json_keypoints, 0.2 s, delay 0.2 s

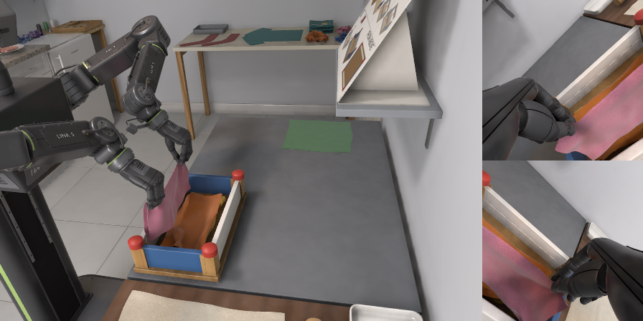R 467 -88 171, 0 0 -100, 100 2 0, 0, tips 13 38 105, 18 46 107, 2 40 105, -11 38 103, -23 40 91. L 465 93 171, -1 0 -100, -100 -2 1, 0, tips 13 -34 105, 19 -42 106, 3 -41 106, -10 -38 103, -24 -40 91. Base. Camera 871 -741 713, -23 82 -52, 97 23 -7
{"right": {"points": [467.2, -87.8, 290.9, 457.5, -87.8, 170.9, 477.5, -87.4, 170.9], "thumb": [13.4, 38.4, 104.8], "index": [17.9, 46.2, 106.6], "middle": [1.8, 39.6, 105.3], "ring": [-10.9, 38.4, 102.6], "little": [-22.8, 39.5, 91.3]}, "left": {"points": [465.9, 92.1, 291.1, 455.0, 92.4, 171.2, 475.0, 92.9, 171.1], "thumb": [12.7, -33.9, 105.3], "index": [18.9, -42.2, 105.6], "middle": [3.2, -41.4, 106.4], "ring": [-10.3, -38.2, 102.5], "little": [-23.6, -40.4, 91.3]}, "base": [0.0, 0.0, 0.000]}

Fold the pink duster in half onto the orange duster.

{"right": {"points": [478.1, -87.6, 291.6, 468.1, -87.9, 171.6, 488.1, -86.7, 171.6], "thumb": [17.1, 67.2, 88.0], "index": [16.0, 23.7, 96.5], "middle": [4.1, 32.4, 100.5], "ring": [-10.9, 39.1, 102.5], "little": [-22.6, 39.4, 91.2]}, "left": {"points": [468.6, 93.5, 289.4, 458.4, 93.2, 169.4, 478.4, 93.6, 169.4], "thumb": [16.7, -66.1, 88.2], "index": [15.0, -23.2, 96.8], "middle": [4.2, -30.8, 100.5], "little": [-23.5, -40.3, 91.3]}}
